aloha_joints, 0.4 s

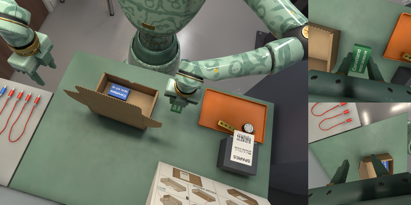R joints 95 36 -72 92 128 -128 8, 556 -195 1014, 10 0 -100, -100 0 -10, 56. L joints 107 49 -109 114 115 -91 94, 457 223 898, 0 1 -100, -5 100 1, 38. Torso joints 280. Base. Camera 741 188 1591, -34 -6 -94, -33 94 6
[1.871, 0.857, -1.903, 1.983, 2.013, -1.581, 1.633, 0.35, 1.665, 0.635, -1.257, 1.599, 2.227, -2.226, 0.146, 0.51, 0.280, 0.000, 0.000, 0.000]

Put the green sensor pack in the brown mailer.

[1.860, 0.545, -1.894, 1.869, 2.039, -1.540, 1.758, 0.26, 1.661, 0.634, -1.256, 1.596, 2.224, -2.224, 0.143, 0.51, 0.281, 0.000, 0.000, 0.000]
